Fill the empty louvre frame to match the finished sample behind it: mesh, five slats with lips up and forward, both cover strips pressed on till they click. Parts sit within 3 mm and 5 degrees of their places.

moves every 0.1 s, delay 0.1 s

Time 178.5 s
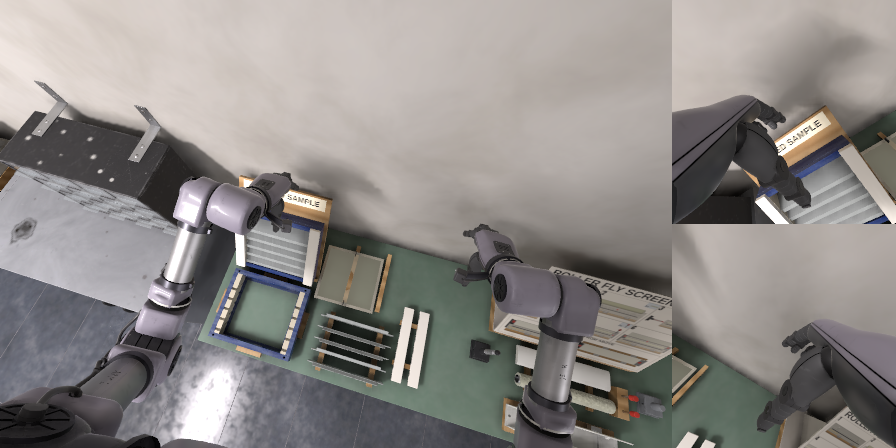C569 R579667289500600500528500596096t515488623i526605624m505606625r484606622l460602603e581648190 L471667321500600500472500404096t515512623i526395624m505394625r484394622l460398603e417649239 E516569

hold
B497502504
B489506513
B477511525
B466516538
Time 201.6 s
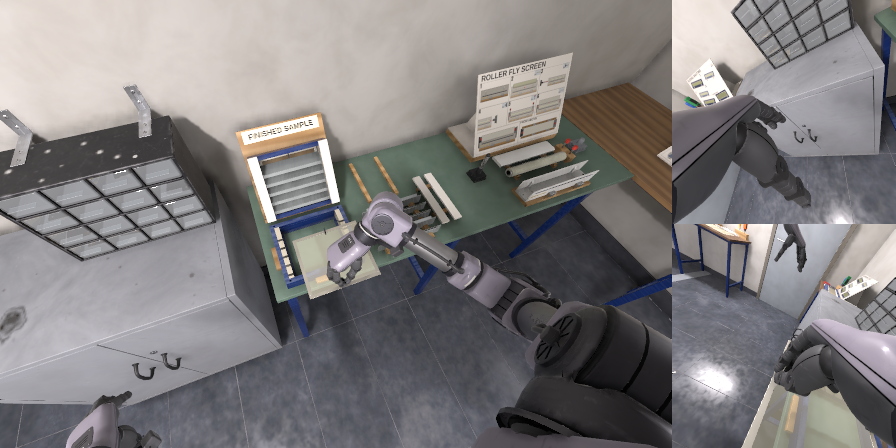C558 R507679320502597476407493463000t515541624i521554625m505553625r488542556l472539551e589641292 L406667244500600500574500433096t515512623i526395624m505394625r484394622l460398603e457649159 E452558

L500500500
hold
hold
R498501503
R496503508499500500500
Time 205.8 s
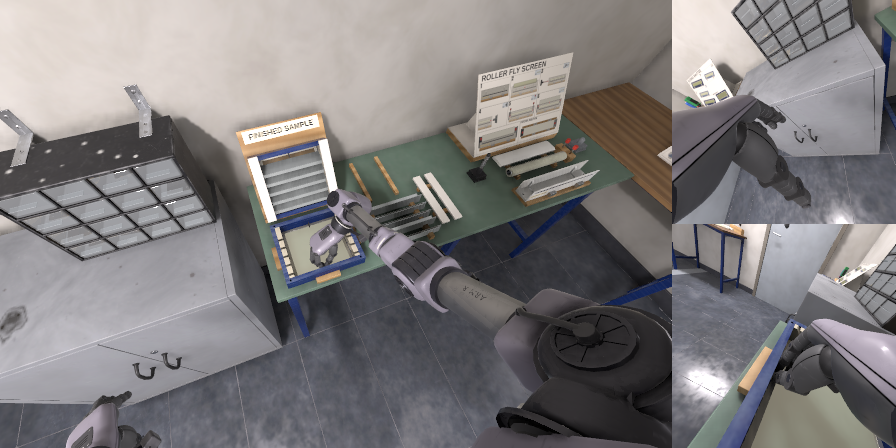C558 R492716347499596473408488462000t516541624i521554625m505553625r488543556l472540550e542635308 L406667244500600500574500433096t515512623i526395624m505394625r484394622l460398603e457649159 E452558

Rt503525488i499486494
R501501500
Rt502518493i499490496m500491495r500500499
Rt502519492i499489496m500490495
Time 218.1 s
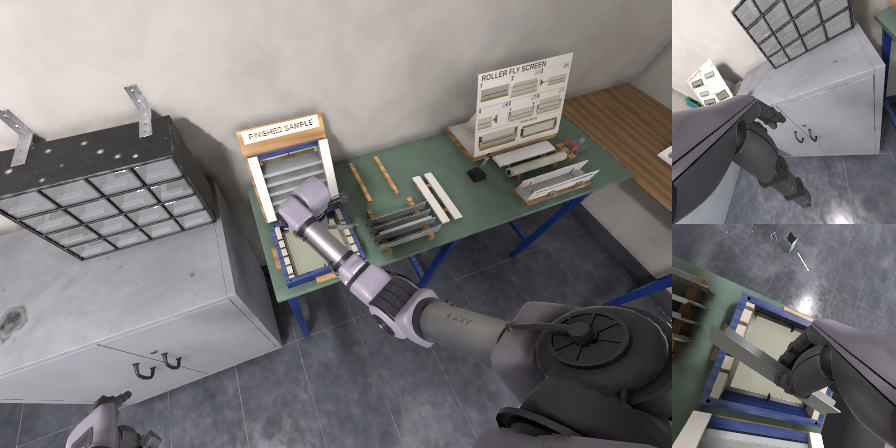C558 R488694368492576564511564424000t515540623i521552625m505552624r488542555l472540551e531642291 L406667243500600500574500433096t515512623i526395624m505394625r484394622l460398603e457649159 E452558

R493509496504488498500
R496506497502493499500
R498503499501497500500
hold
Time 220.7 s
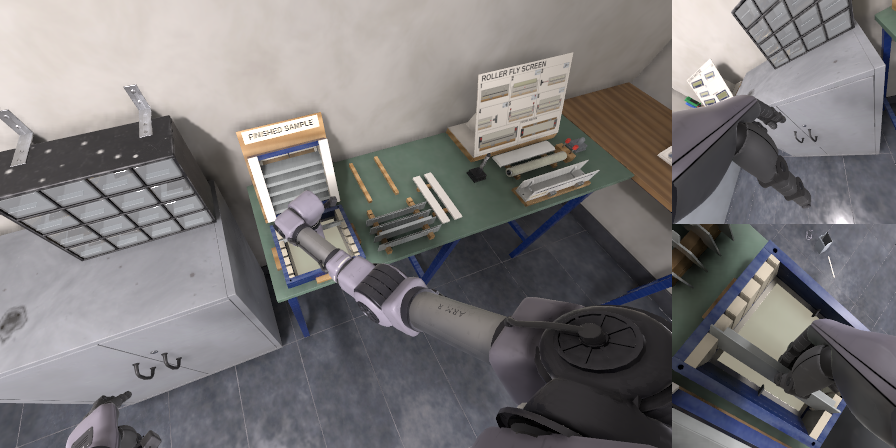C558 R481709375477574563528567431000t515540623i521552625m505552624r488543555l472541551e523635296 L406667244500600500574500433096t515512623i526395624m505394625r484394622l460398603e457649159 E452558

R500501501
hold
R500500500
Rt503516493i499489495m500494497
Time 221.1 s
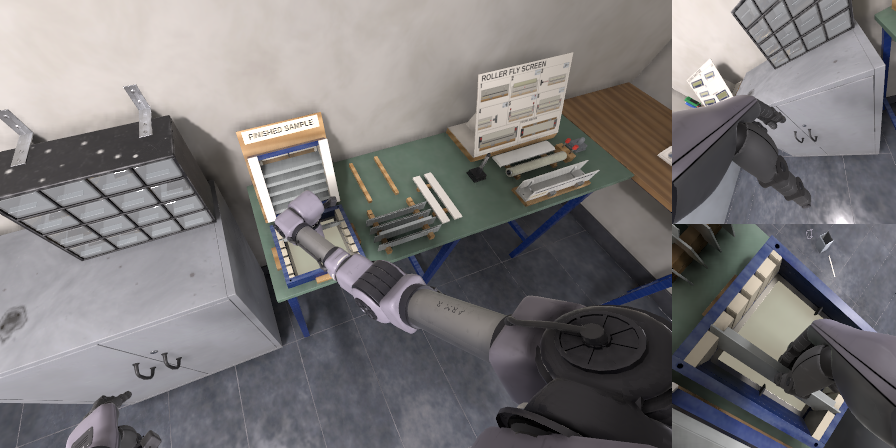C558 R481710375477574563528567431000t515540623i521552625m505552624r488543555l472541551e522634297 L406667244500600500574500433096t515512623i526395624m505394625r484394622l460398603e457649159 E452558

Rt501506498i500496498m500498499
Rt500499500i500501500m500501500
hold
Rt500499500i500501500m500501500
Ri500501500
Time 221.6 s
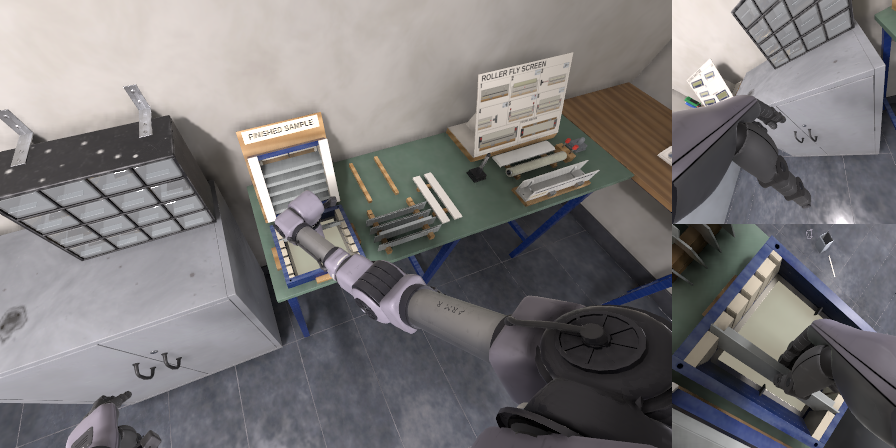C558 R481710375477574563528567431001t515538624i521554625m505554625r488543555l472541551e523634297 L406667244500600500574500433096t515512623i526395624m505394625r484394622l460398603e457649159 E452558

Rt500498500i500503500m500503500
Rt500493500i501508500m500507500r500499503l500499502
Rt500492500i501508500m500508500r500497506l501498505
Rt500494501r500497506l501498506
Rt500498501r500498506l500498505
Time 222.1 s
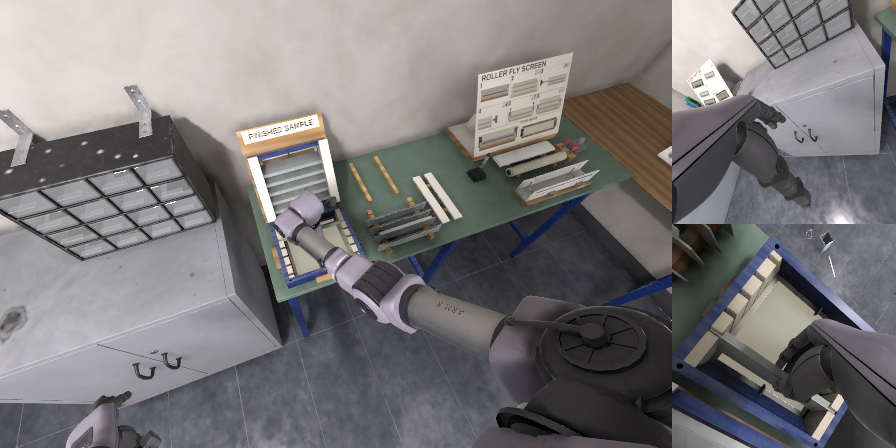C558 R481710375477574563528567431013t515532624i522561625m505560625r488542558l472539553e523634297 L406667244500600500574500433096t515512623i526395624m505394625r484394622l460398603e457649159 E452558

Rm500501501r500500505l500499504
hold
R501498498r500500502
R502495497
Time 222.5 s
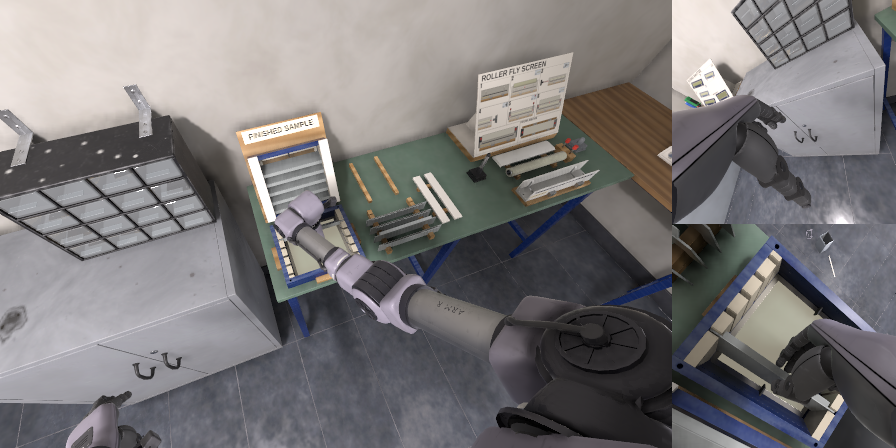C558 R481710375477574563528567431018t515530625i522563625m505563625r489540565l473538559e523634297 L406667244500600500574500433096t515512623i526395624m505394625r484394622l460398603e457649159 E452558

R503492495499503500500
R506488495498507500500
R510485496497513500500
R514483498496518500500
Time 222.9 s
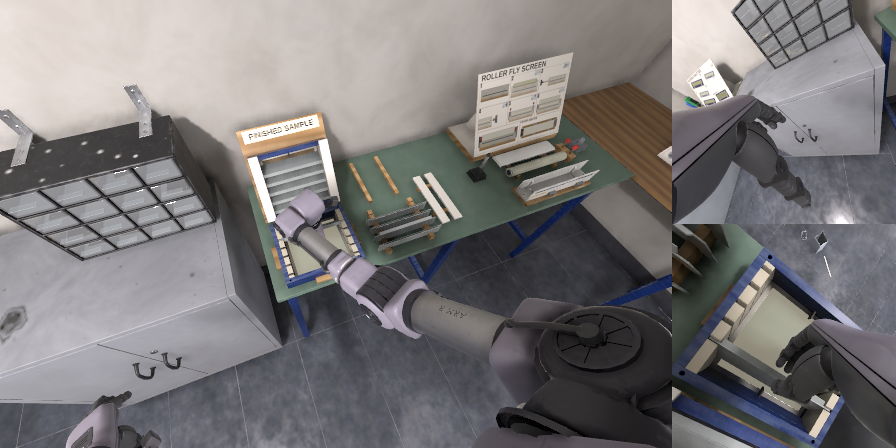C558 R483707373480575563524566429018t515530625i522563625m505563626r489540566l473538559e525637295 L406667244500600500574500433096t515512623i526395624m505394625r484394622l460398603e457649159 E452558

R517484500494524501500
R520486501493528501500
R522488501493529501500
R524490500493530501500
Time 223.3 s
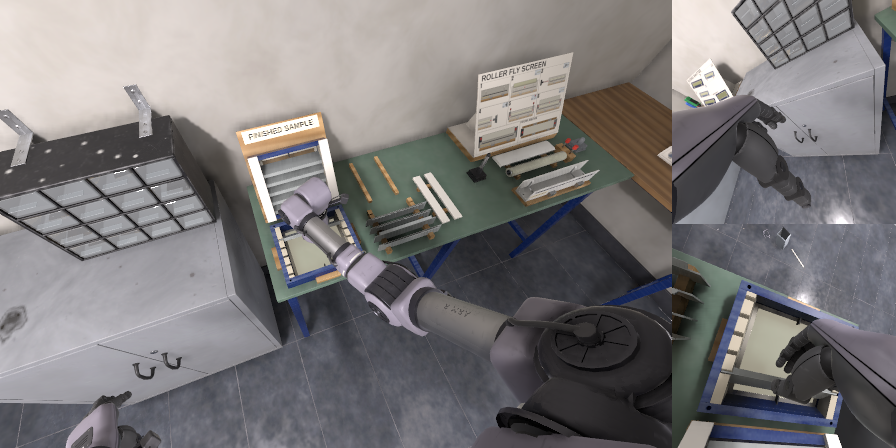C558 R491700372501580560497560420018t515530625i522563625m505563626r489540566l473538559e529638297 L406667244500600500574500433096t515512623i526395624m505394625r484394622l460398603e457649159 E452558

R525493502493529502500
R525495504493530503500
R525497508494530504500
R525498510495530505500
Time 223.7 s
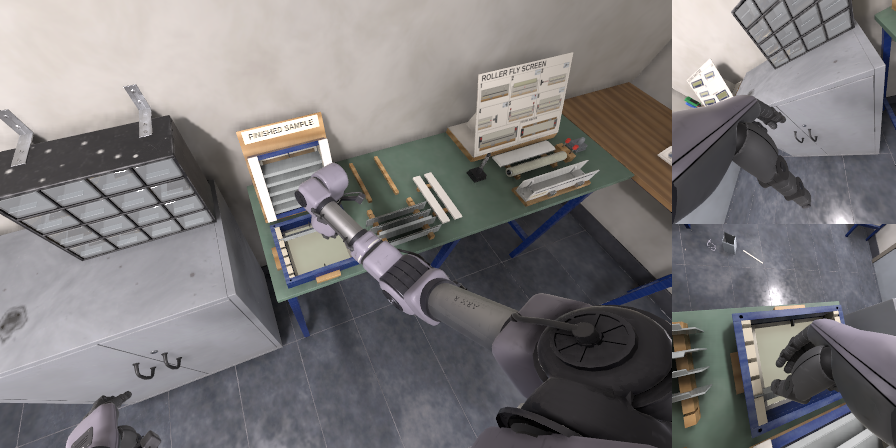C558 R503697373523586546459551425018t515530625i522563625m505563626r489540566l473538559e538637303 L406667244500600500574500433096t515512623i526395624m505394625r484394622l460398603e457649159 E452558

R525499511495530505500
R525499512495530506500
R525500512495530506500
R526500512496530506500
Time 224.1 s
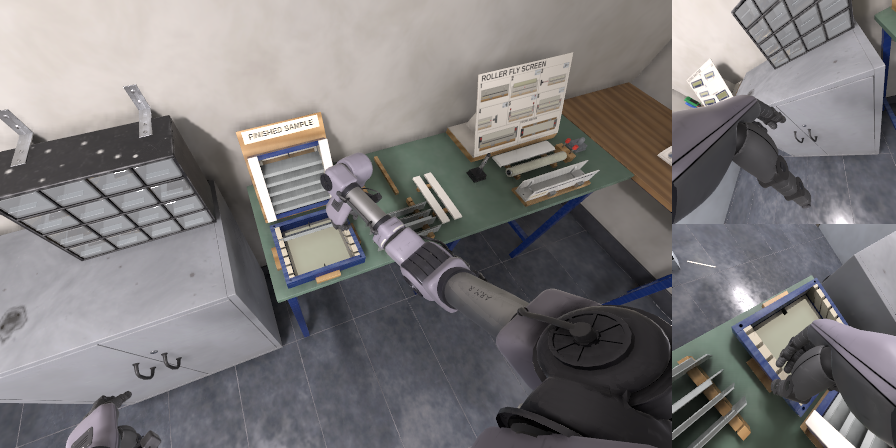C558 R514696377533591526426542448018t515530625i522563625m505563626r489540566l473538559e549635309 L406667244500600500574500433096t515512623i526395624m505394625r484394622l460398603e457649159 E452558

R527499512498530507500
R527499512499529507500
R527500511500529508500
R527500511500530508500
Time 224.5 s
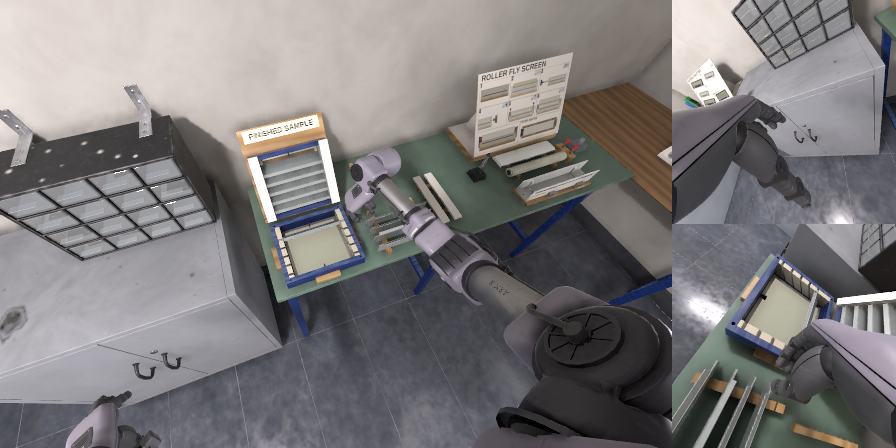C558 R525696381532595507407532485018t515530625i522563625m505563626r489540566l473538559e564634312 L406667243500600500574500433096t515512623i526395624m505394625r484394622l460398603e457649159 E452558

R527500511500530507500
R526501511501529507500
R522501510502527507500
R521502509503526506500
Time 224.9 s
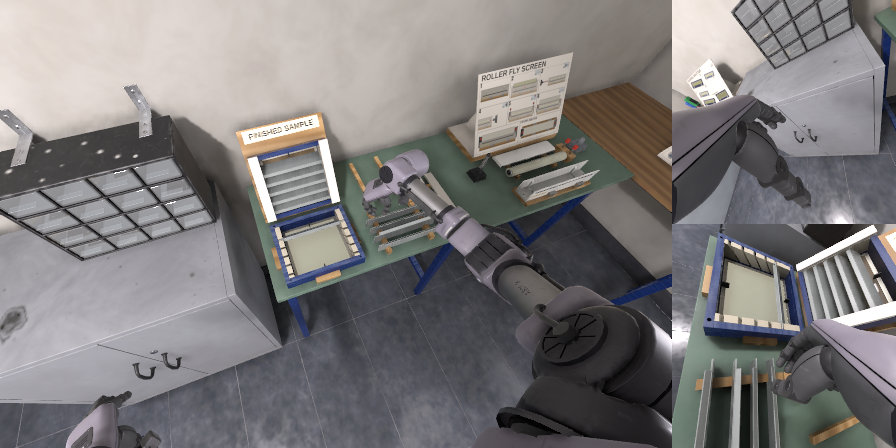C558 R536696386521598495407522528018t515530625i522563625m505563626r489540566l473538559e581631311 L406667244500600500574500433096t515512623i526395624m505394625r484394622l460398603e457649159 E452558

R517503508503524505500
R515504507504523504500
R514504507504522504500
R513504507504521504500
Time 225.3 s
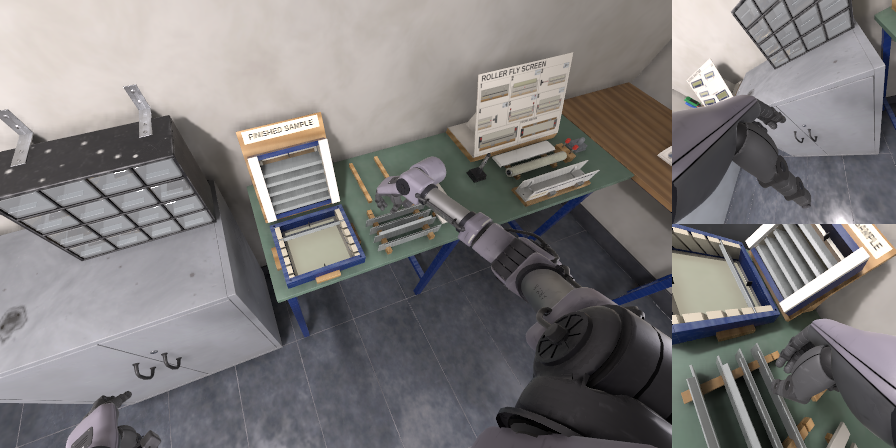C558 R544697389511599493423513562018t515530625i522563625m505563626r489540566l473538559e592630307 L406667244500600500574500433096t515512623i526395624m505394625r484394622l460398603e457649159 E452558

R514504508505522503500
R513505507504522503500
R511504506504519503500
R509503505504516503500
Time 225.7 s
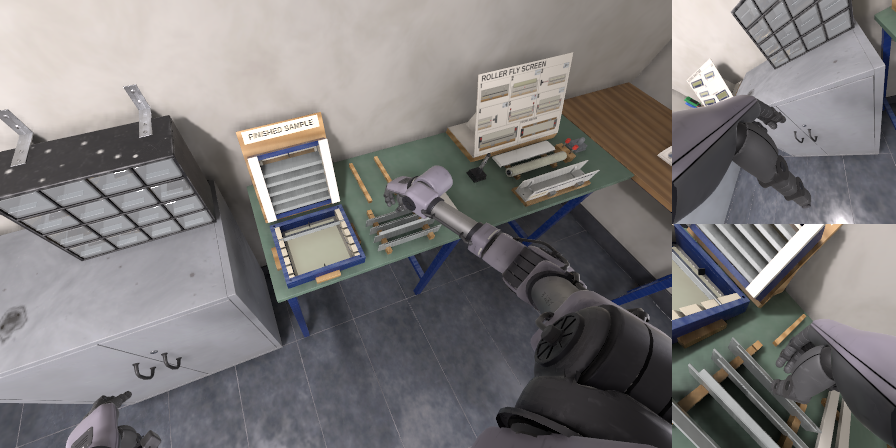C558 R550699393504600496447505585018t515530625i522563625m505563626r489540566l473538559e596631303 L406667243500600500574500433096t515512623i526395624m505394625r484394622l460398603e457649159 E452558

R507502503502512502500
R505502502501508501500
hold
hold
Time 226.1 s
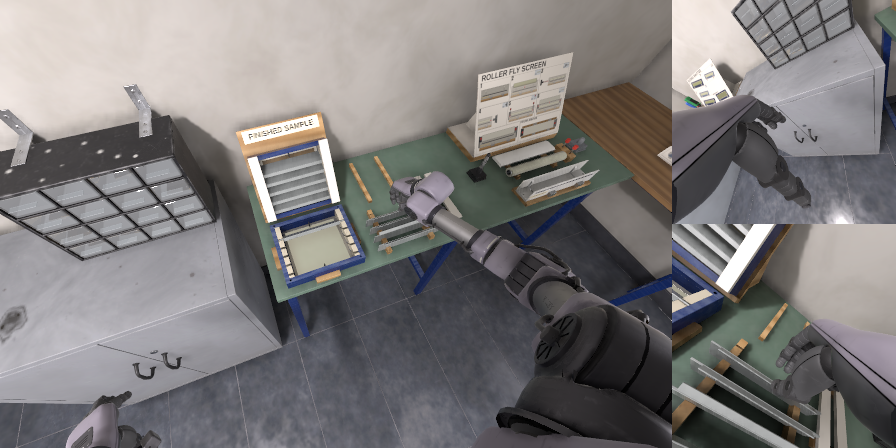C558 R553700395500600500464500593018t515530625i522563625m505563626r489540566l473538559e597632301 L406667244500600500574500433096t515512623i526395624m505394625r484394622l460398603e457649159 E452558

hold
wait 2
R500503500
R501507500
R501511499500501500500
